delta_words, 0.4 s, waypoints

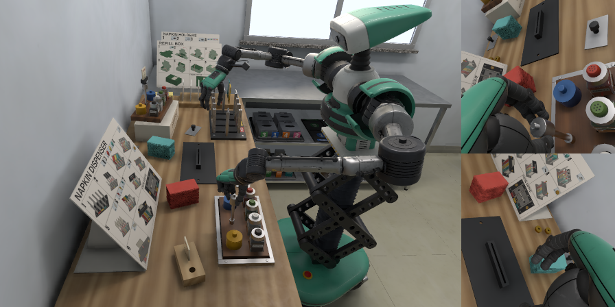R -39 518 1200, -1 100 0, -71 -1 -71, 51, tips 15 13 124, 24 80 125, 6 80 125, -10 40 66, -22 39 59. L 53 624 737, 0 100 -1, 51 -1 -86, 18, tips 16 -30 124, 24 -63 126, 6 -63 125, -10 -42 57, -22 -42 51. Base. Camera 751, 4 53 85, 100 -7 0

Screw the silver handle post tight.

R right 0 close 1t500500500i500500500m500500500r500500499l500500500 L right 0 tipaway 1 cw 51 close 15t501482494i498510497m500509496r500498499l500500500 B500500500
